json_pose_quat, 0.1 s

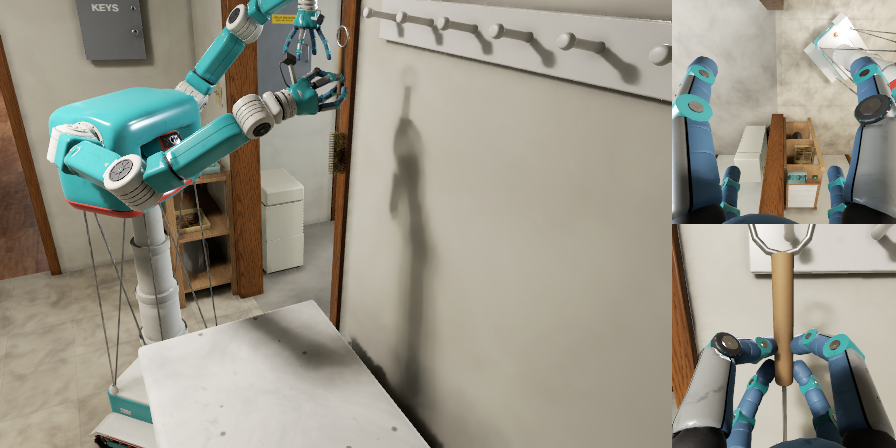R 689 -141 683, 64 72 26, 65 -33 -68, 18, tips 0 -15 121, 15 0 121, 0 16 121, -16 0 121. L 458 283 680, 0 0 -100, 0 -100 0, 126, tips 0 73 123, 73 0 123, 0 -73 123, -73 0 123. Camera 982 -1176 883, -24 86 -46, 96 29 5
{"right": {"position": [0.689, -0.141, 0.683], "rotation": [0.577, -0.608, -0.017, -0.545], "gripper": 0.018, "thumb": [0.000, -0.015, 0.121], "index": [0.015, 0.000, 0.121], "middle": [0.000, 0.016, 0.121], "ring": [-0.016, 0.000, 0.121]}, "left": {"position": [0.458, 0.283, 0.680], "rotation": [0.001, 1.000, 0.001, -0.001], "gripper": 0.126, "thumb": [0.000, 0.073, 0.123], "index": [0.073, 0.000, 0.123], "middle": [0.000, -0.073, 0.123], "ring": [-0.073, 0.000, 0.123]}}

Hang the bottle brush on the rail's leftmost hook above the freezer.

{"right": {"position": [0.689, -0.141, 0.704], "gripper": 0.002, "thumb": [0.001, 0.005, 0.108], "index": [-0.017, -0.001, 0.093], "middle": [0.004, -0.005, 0.109], "ring": [0.004, -0.002, 0.110]}, "left": {"position": [0.458, 0.283, 0.701], "rotation": [0.000, 1.000, 0.001, 0.000]}}
